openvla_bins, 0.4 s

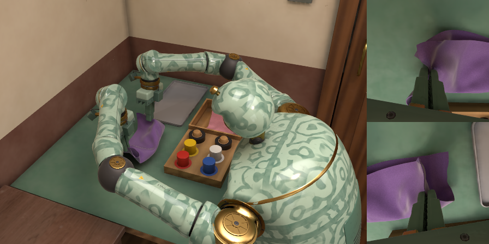R -122 -19 1488, -4 87 49, 45 -42 79, 2. L -193 82 1356, 10 73 68, 45 -64 63, 3. Base. Camera 955, -3 -80 -59

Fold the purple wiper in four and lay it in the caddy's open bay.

129 154 155 132 129 127 10 128 128 128 128 128 128 0 128 128 128
